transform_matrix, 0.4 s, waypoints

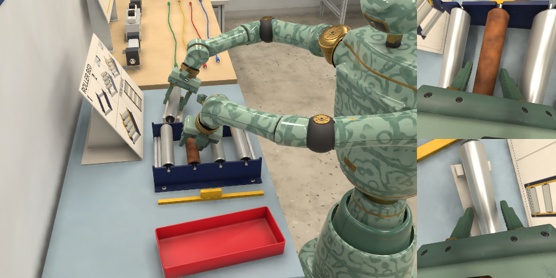R 573 -494 35, 50 6 -86, 82 -36 45, 52. L 604 -199 61, 21 -50 -84, -90 23 -36, 53. Camera 936 873 879, -28 -77 -58, -94 35 -2
right matrix: 0.284 0.819 0.498 0.573 0.931 -0.361 0.062 -0.494 0.231 0.446 -0.865 0.035; gripper: 0.052
left matrix: -0.378 -0.902 0.207 0.604 -0.834 0.235 -0.500 -0.199 0.402 -0.362 -0.841 0.061; gripper: 0.053

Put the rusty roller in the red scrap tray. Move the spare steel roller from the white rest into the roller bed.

right matrix: 0.285 0.820 0.497 0.574 0.930 -0.361 0.063 -0.494 0.231 0.445 -0.865 0.036; gripper: 0.000
left matrix: -0.380 -0.901 0.209 0.604 -0.834 0.237 -0.498 -0.199 0.399 -0.363 -0.842 0.064; gripper: 0.027
